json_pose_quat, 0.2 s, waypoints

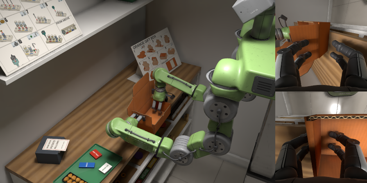R 495 -226 880, 1 -10 -100, -1 100 -10, 39, tips 19 -28 147, 18 27 146, -18 26 146, -18 -28 147. L 496 42 948, 0 -81 -58, 1 58 -81, 58, tips 18 35 147, 18 -39 146, -18 -34 146, -18 34 147. Base. Camera -57 1054 1961, 40 -72 -57, -88 -48 0
{"right": {"position": [0.495, -0.226, 0.880], "rotation": [0.003, -0.004, 0.999, -0.049], "gripper": 0.039, "thumb": [0.019, -0.028, 0.147], "index": [0.018, 0.027, 0.146], "middle": [-0.018, 0.026, 0.146], "ring": [-0.018, -0.028, 0.147]}, "left": {"position": [0.496, 0.042, 0.948], "rotation": [0.001, 0.003, 0.889, -0.458], "gripper": 0.058, "thumb": [0.018, 0.035, 0.147], "index": [0.018, -0.039, 0.146], "middle": [-0.018, -0.034, 0.146], "ring": [-0.018, 0.034, 0.147]}, "base": [0.000, 0.000, 0.000]}

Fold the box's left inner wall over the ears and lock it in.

{"right": {"position": [0.494, -0.227, 0.871], "rotation": [0.000, -0.002, 0.999, -0.048], "gripper": 0.045, "index": [0.018, 0.032, 0.149], "middle": [-0.018, 0.034, 0.148], "ring": [-0.018, -0.027, 0.146]}, "left": {"position": [0.502, 0.011, 0.948], "rotation": [0.001, -0.003, 0.884, -0.468], "index": [0.018, -0.040, 0.146], "middle": [-0.018, -0.035, 0.147], "ring": [-0.018, 0.035, 0.147]}}
